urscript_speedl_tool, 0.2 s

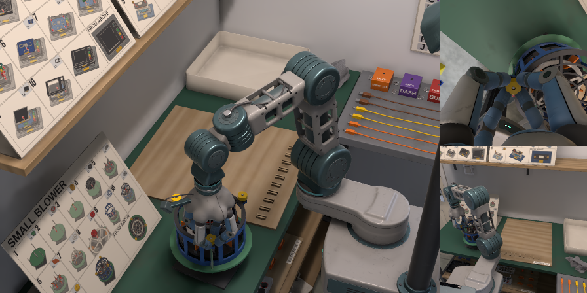R -46 1179 1081, 0 100 0, 41 0 91, 19, tips 0 -19 157, 19 0 157, 0 19 158, -19 0 158. Base. Camera 2218, -1 64 77, 100 2 0

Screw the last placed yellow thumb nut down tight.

speedl(in_tool([0.001, 0.002, 0.005, 0.01, 0.03, 1.09]), a=5)
rq_move(218)
set_thumb([0.000, -0.028, 0.006])
set_index([0.032, 0.000, 0.009])
set_middle([0.000, 0.036, 0.010])
set_ring([-0.037, 0.000, 0.010])
set_base([0.000, 0.000, 0.00])
